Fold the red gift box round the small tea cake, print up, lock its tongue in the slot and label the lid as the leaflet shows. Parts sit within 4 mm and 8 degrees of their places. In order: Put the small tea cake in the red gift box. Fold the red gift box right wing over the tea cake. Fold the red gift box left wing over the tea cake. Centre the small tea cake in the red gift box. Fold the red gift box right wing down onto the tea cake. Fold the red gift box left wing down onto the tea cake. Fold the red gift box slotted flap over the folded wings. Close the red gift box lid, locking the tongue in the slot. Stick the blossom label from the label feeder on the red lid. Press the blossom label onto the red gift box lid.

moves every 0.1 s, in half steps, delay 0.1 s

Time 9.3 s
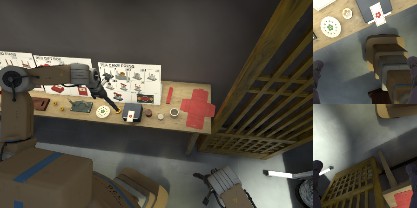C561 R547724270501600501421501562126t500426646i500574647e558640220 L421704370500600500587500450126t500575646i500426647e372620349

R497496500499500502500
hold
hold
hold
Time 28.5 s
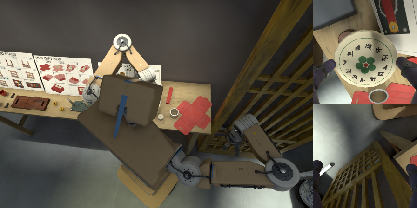C561 R586747320499600500439499579126t500425646i500574647e591661273 L485758396500600500547500589094t500557646i500447647e448664432

B519470436
B517474444
B514479453
B512482462
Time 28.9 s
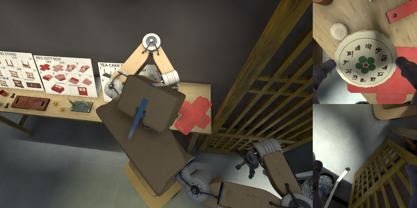C561 R598747295499600500455499589126t500425646i500574647e595661247 L513758389500600500562500578094t500557646i500447647e484664431

B509487473
B505493483
R497496500
hold
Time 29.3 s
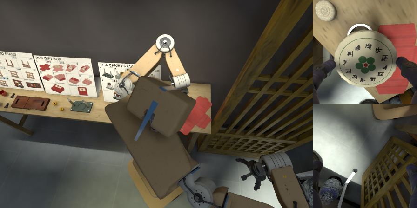C561 R601747285499600500462499592126t500425646i500574647e595661235 L523758385500600500568500574094t500557646i500447647e501664428

hold
hold
hold
Rt500508503i500496502
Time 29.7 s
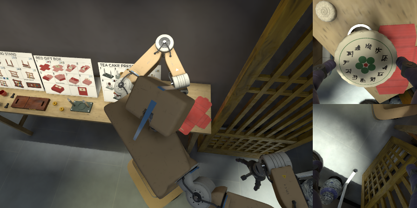C561 R601746285500600500462500592126t500425646i500574647e595661235 L523758385501600500568499574094t500557646i500447647e502664428

Rt500537510i500479507
Rt500569507i500457510
Rt500590490i500446507
Rt500576477i500452502
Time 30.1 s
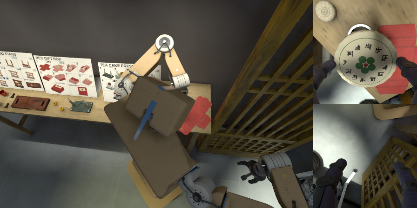C561 R601746285500600500462500592078t500461656i500556653e595661235 L523758385501600500568499574094t500557646i500447647e501664428

Ri500471499
Rt500519488i500492499
Rt500507494i500484498
Rt500504496i500474490
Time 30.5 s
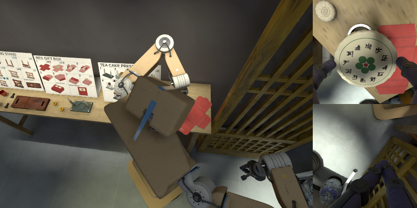C561 R601746285500600500462500592000t500521644i500532658e595661235 L523758385501600500568499574094t500557646i500447647e501664428

Rt500489501i500473473
Rt500484499i500483457
Rt500481500i500488460
Rt500483503i500489469
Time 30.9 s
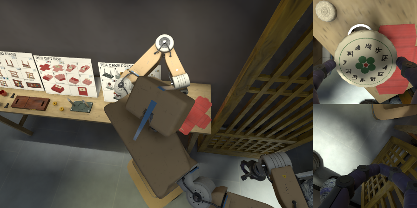C561 R601746285500600500462500592000t500508643i500519634e595661235 L523758385501600500568499574094t500557646i500447647e501664428

Rt500493501i500500486
Rt500498501i500501494
hold
R485504527504500501500i500499498 L517502504
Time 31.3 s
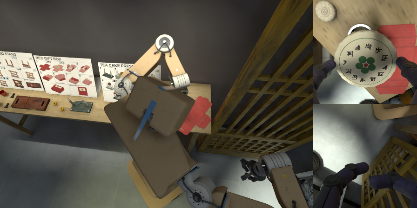C561 R601746285500600500462500592000t500498645i500513610e595661235 L523758385501600500568499574094t500557646i500447647e501664428

R468514568512500505500t500501500 L547510509
R459522594518500507500 L566516512
R457524602519500509500 L573518513500498500500
R455524601519500509500t500501501i500499499e519514561 L567524511
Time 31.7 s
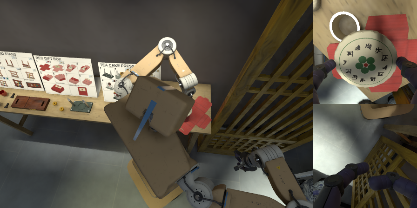C561 R595751301496600509462490592000t500499645i500512609e598662242 L534761387500600500567500574094t500557646i500447647e504666426

R455522598520500507500e513516564 L562534508
R454522600520500507500 L553546506
R452524601520500507500 L546556505
R455524601520500507500 L530542505
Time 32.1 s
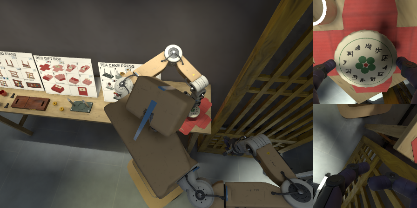C561 R585757323490597522463476590000t500500646i500512608e601666257 L548770389499600500567501574094t500557646i500447647e511673419

R456524600520500507500 L510516501
R455524598520500507500e499536565
R459524594518500507500
R467530585515500505500
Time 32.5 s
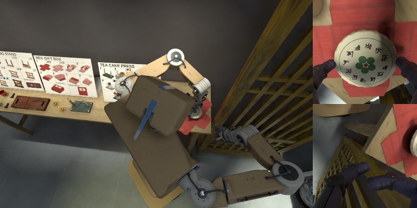C561 R576762345485593535464462585000t500500646i500512608e602673272 L551774389500600500567500574094t500557646i500447647e513677417

R479538567511500502500
R490542555
R495542546
R495530530
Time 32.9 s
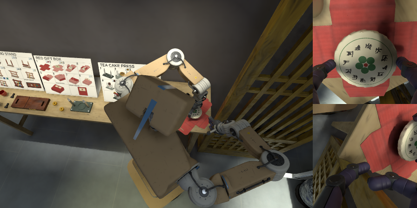C561 R572770359483590539465457583000t500500646i500512608e600682284 L551774389500600500567500574094t500557646i500447647e513677417

R496512510
hold
hold
hold
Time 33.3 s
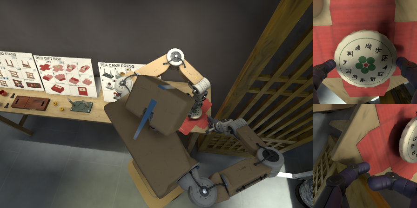C561 R572774362483590540465457583000t500500646i500512608e599686288 L551774389500600500567500574094t500557646i500447647e513677417

hold
hold
R501498496 L500498497
hold
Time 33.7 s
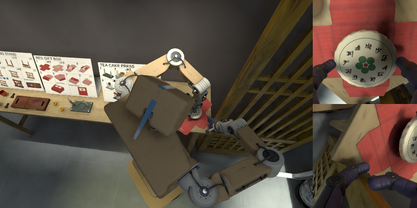C561 R572774362483590540465456583000t500500646i500512608e599686287 L551774389500600500567500574094t500557646i500447647e513677417

L497496497
hold
hold
R497510500 L498516499
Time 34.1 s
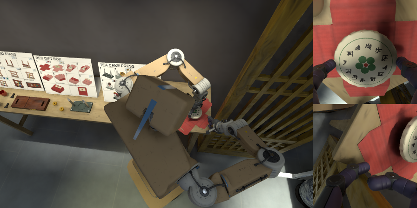C561 R572774362483590540465456583000t500500646i500512608e599686287 L551774389500600500567500574094t500557646i500447647e513677417

R497524503 L498532496
R498530506 L498528496
R498526506 L498516499
R497516503 L497506500
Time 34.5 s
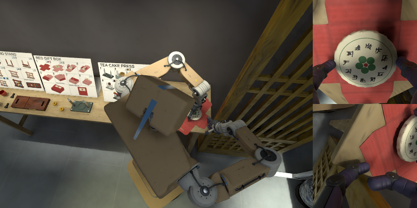C561 R572780363483590540465456583000t500500646i500512608e598689288 L551780389500600500567500574094t500557646i500447647e514681416

hold
R498498499
L498498499
hold
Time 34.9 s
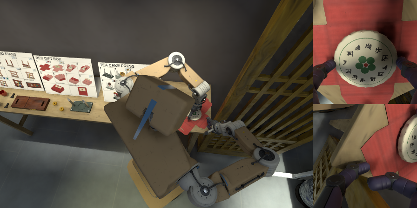C561 R572781363483590540465456583000t500500646i500512608e598691289 L551781389500600500567500574094t500557646i500447647e514682416

R498502499
R497506500e499500504
R496508499 L498500499
R497508500 L497502500
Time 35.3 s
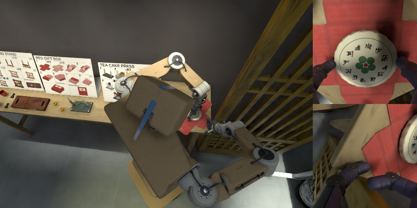C561 R572783363483590540465456583000t500500646i500512608e597691289 L551781389500600500567500574094t500557646i500447647e514682416

hold
L497500500
hold
hold
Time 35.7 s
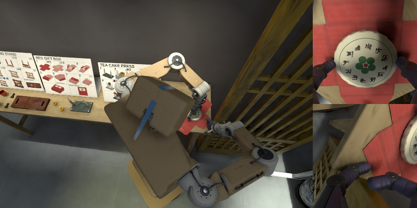C561 R572784363483590540465456583000t500501646i500512608e597692290 L551782389500600500567500574094t500557646i500447647e514683416

Lt500485500i500521499
Rt500498501 Lt500495500i500507500
L498498499t500501500i500499500
L497498500498500499500t500503500i500497500
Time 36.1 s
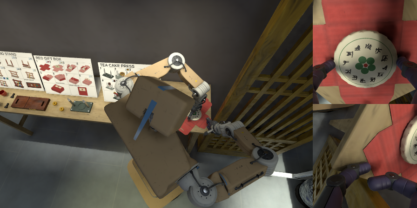C561 R572784363483590540465456583000t500501646i500512608e597692290 L551782389500600500567500574096t500557646i500446646e514683416

L499496502494500495500t500505500i500496500
Rt500497501 L499496504491500489500t500506500i500493500
Rt500497502 L496498505486500483500t500503500i500495500e465500547
L495498503480500477500
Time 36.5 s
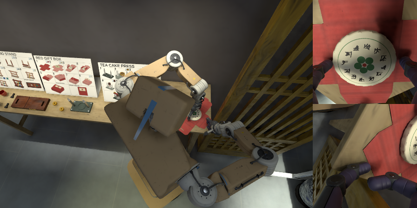C561 R572784363483590540465456583000t500501646i500512608e597692290 L551781389504600496567500574105t500563646i500441647e512683419

Rt500497502 L493498502477500475500t500499500
L495498503478500476500t500499500
L496502502486500485500
Rt500496502 L497508500
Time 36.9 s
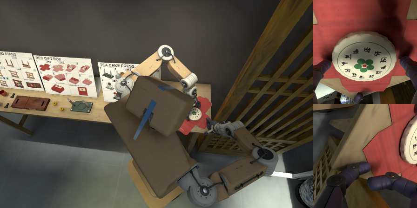C561 R572784364483590540465456583000t500501646i500512608e597692290 L551782390522595480567500574108t500563646i500438647e500685432

L498510499
L498510499
hold
L498510499
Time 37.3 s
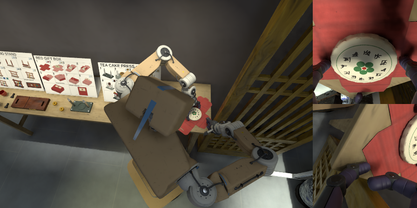C561 R572784364483590540465456583000t500500646i500512608e597692290 L551783390524595479567500574109t500563646i500438646e498687434

hold
Rt500496501
L497510497i500501501
R494500500
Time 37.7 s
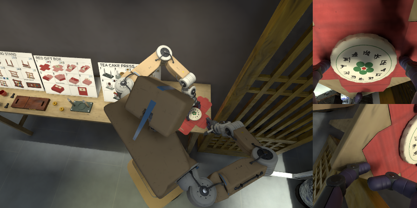C561 R572784364483590540465456583000t500500646i500512608e597692290 L551783390524595479567500574109t500562646i500437646e498687434

R492500503
R490500505
R490500505t500497502
R490500505t500498502 Li500501501
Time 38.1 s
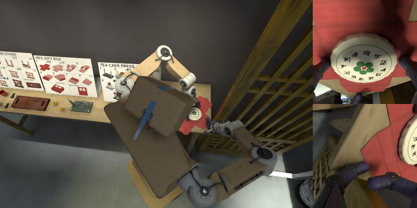C561 R572783364484590540465457583000t500498646i500512608e597692291 L551783390523595479567500574109t500562646i500438646e498687434

R490500505500500503500
R490496502t500500501
R490492502 Li500502502
R490486502t500502500
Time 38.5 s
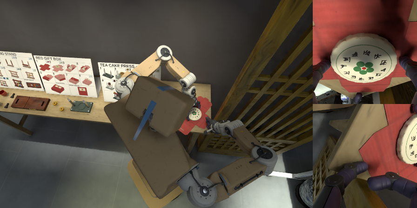C561 R571783364483590540465457583000t500496648i500512608e597691291 L551783390523595479567500574109t500562646i500438646e498687434

R489480504t500504499
R490478505 Li500502501
R489480506 Lt500501501
R488484508t500507497
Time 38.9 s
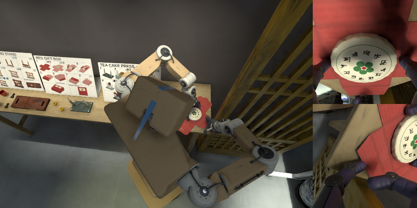C561 R571779365483590540465457583001t500494650i500512608e597690291 L551783390523595478567501574108t500562646i500438647e498687434

R487488510t500508497
R484492513t500510496
R481494513t500511495
Rt500512495
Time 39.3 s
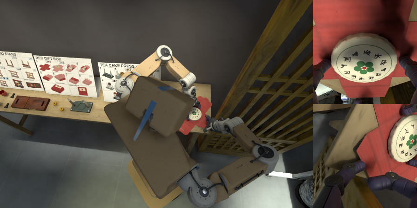C561 R570778365484590539465457584002t500493650i500512608e597688292 L551783390523595479567500574108t500563647i500438647e498687434

Rt500513494
Rt500513493 Lt500500499i500502500
Rt500510495
Rt500502499 Li500501500
